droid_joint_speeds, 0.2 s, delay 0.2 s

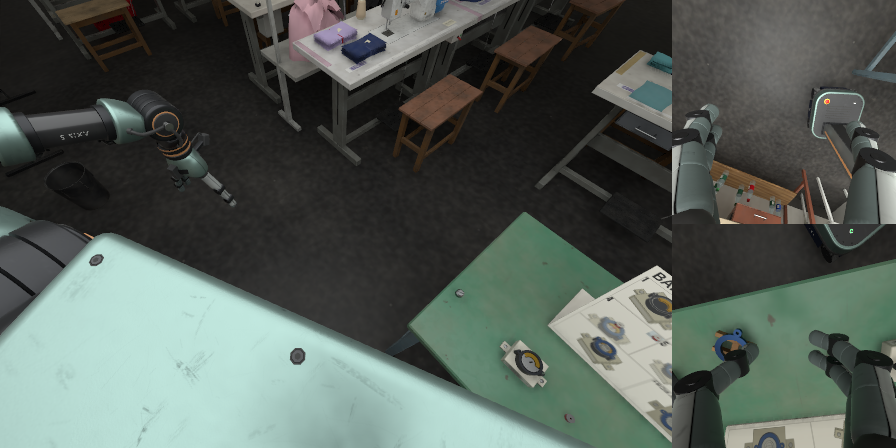R joints -49 65 85 71 -39 -61, 174 -579 896, 0 1 -100, 59 80 1, 51, tips 0 -35 145, 12 33 147, -12 34 147. L joints -24 88 107 -99 68 -71, 377 493 1111, 0 0 -100, 0 -100 0, 126, tips 0 75 145, 12 -74 147, -12 -74 147. Torso joints 944. Base. Camera 113 26 1689, 46 19 -87, 39 -92 0

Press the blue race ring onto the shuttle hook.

[0.33, -0.12, -0.69, 0.50, -0.22, -0.15, 0.59, 0.000, 0.000, 0.000, 0.000, 0.000, 0.000, 0.000, 0.000, 0.000, 0.03, -0.03, 0.00, -0.02, 0.03, -0.01, 0.00, 0.000, 0.000, 0.000, 0.000, 0.000, 0.000, 0.000, 0.000, 0.000, 0.000, 0.000, 0.000, 0.00]
